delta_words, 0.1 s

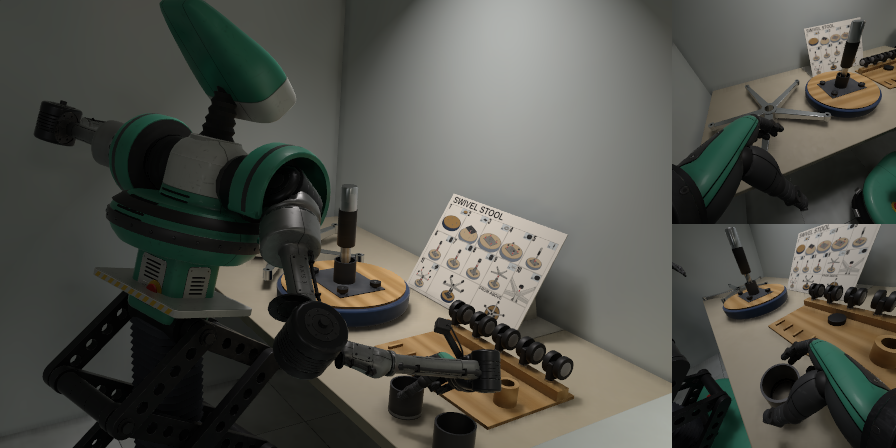R 183 698 1243, -69 66 28, 37 0 93, 80, tips 15 -1 124, 24 94 126, 6 95 125, -10 40 66, -22 39 60. L -421 532 1949, 24 88 -42, -86 0 -50, 96, tips 15 12 123, 21 -106 124, 4 -106 125, -12 -107 122, -28 -104 102. Base. Camera 761, 2 29 96, 100 -5 0

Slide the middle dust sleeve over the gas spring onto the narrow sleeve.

R left 1 down 16 away 2 tipaway 0 open 1t500499500m500500500r500500500l500500500 L right 0
